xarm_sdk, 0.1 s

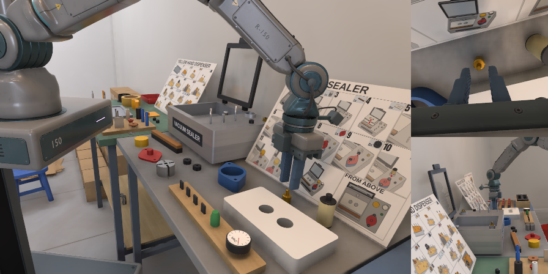R 692 -23 56, -1 0 -100, 44 -90 0, 25. Camera 560 -583 337, -10 94 -32, 99 12 3
arm.set_servo_cartesian([691.6, -23.3, 56.4, -179.8, 0.7, 25.9])
arm.set_gripper_position(195)

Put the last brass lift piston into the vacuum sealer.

arm.set_servo_cartesian([692.1, -22.4, 51.2, -180.0, 0.1, 25.9])
